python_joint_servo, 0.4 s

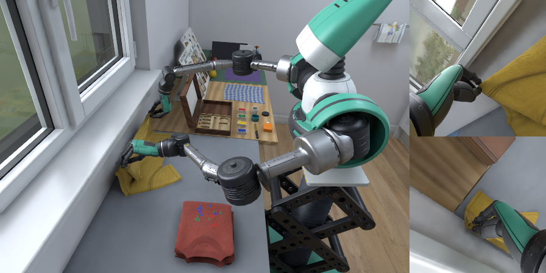R joints 92 35 -92 58 83 -70 -157, 703 -280 141, 78 1 -62, -62 -2 -78, 0, tips 14 41 125, 22 52 126, 5 52 126, -13 47 121, -27 49 110. L joints 77 25 -94 81 -11 -70 91, 699 99 143, 64 26 -72, -75 0 -66, 0, tips 15 -47 122, 24 -56 127, 4 -42 123, -12 -47 122, -28 -49 110. Torso joints 235. Base. Camera 356 834 783, 7 -83 -56, -99 -11 4
right.servo_j([1.606, 0.609, -1.609, 1.004, 1.446, -1.217, -2.741])
right.gripper.move(0.000)
right.move_thumb(0.014, 0.041, 0.125)
right.move_index(0.022, 0.052, 0.126)
right.move_middle(0.005, 0.052, 0.126)
right.move_ring(-0.013, 0.047, 0.121)
right.move_little(-0.027, 0.049, 0.110)
left.servo_j([1.349, 0.436, -1.646, 1.417, -0.200, -1.213, 1.590])
left.gripper.move(0.000)
left.move_thumb(0.015, -0.047, 0.122)
left.move_index(0.024, -0.056, 0.127)
left.move_middle(0.004, -0.042, 0.123)
left.move_ring(-0.012, -0.047, 0.122)
left.move_little(-0.028, -0.049, 0.110)
torso.move(0.235)
base.move(0.000, 0.000, 0.000)

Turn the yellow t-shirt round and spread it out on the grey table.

right.servo_j([1.590, 0.762, -1.636, 1.278, 1.478, -1.323, -2.643])
right.move_thumb(0.020, 0.077, 0.105)
right.move_index(0.019, 0.030, 0.116)
right.move_middle(0.005, 0.041, 0.120)
right.move_ring(-0.012, 0.047, 0.121)
left.servo_j([1.312, 0.544, -1.682, 1.700, -0.143, -1.396, 1.573])
left.move_thumb(0.019, -0.073, 0.107)
left.move_index(0.019, -0.033, 0.116)
left.move_middle(0.005, -0.037, 0.119)
